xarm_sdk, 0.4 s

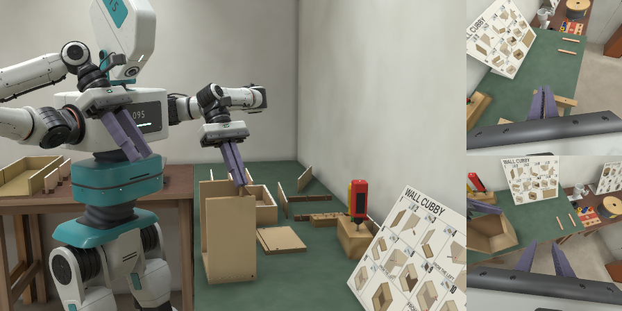R 431 -267 383, 56 15 -82, 26 -97 0, 40. L 528 -14 276, 54 -23 -81, -39 -92 0, 4. Base. Camera 1190 -973 577, -57 80 -20, 82 58 -2
right.set_servo_cartesian([431.2, -267.5, 382.5, -179.7, -35.2, 14.6])
right.set_gripper_position(266)
left.set_servo_cartesian([528.0, -14.2, 275.5, 179.8, -35.8, -22.7])
left.set_gripper_position(30)
base.move(0.0, 0.0, 0.0)

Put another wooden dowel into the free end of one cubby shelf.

right.set_servo_cartesian([431.3, -267.3, 382.5, -179.7, -35.2, 14.6])
left.set_servo_cartesian([527.3, -13.3, 268.9, 180.0, -35.2, -22.8])
left.set_gripper_position(0)
base.move(-0.1, 0.0, 0.0)
